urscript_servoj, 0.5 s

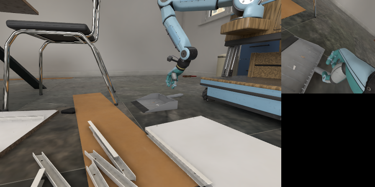R joints 49 76 20 137 38 -75 16, 600 -282 110, 11 1 -99, 3 -100 0, 16, tips 16 23 120, 21 60 114, 5 49 90, -10 37 75, -20 38 69. Torso joints 111. Camera 1074 550 262, -30 -93 -21, -95 30 0
servoj([0.8530, 1.3329, 0.3464, 2.3947, 0.6692, -1.3018, 0.2734])
rq_move(211)
set_thumb([0.016, 0.023, 0.120])
set_index([0.021, 0.060, 0.114])
set_middle([0.005, 0.049, 0.090])
set_ring([-0.010, 0.037, 0.075])
set_little([-0.020, 0.038, 0.069])
set_torso([0.111])

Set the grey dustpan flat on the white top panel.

servoj([0.8539, 1.3328, 0.3465, 2.3947, 0.6687, -1.3014, 0.2728])
rq_move(176)
set_thumb([0.015, 0.017, 0.124])
set_index([0.021, 0.066, 0.119])
set_middle([0.005, 0.061, 0.103])
set_ring([-0.009, 0.034, 0.082])
set_little([-0.019, 0.037, 0.074])
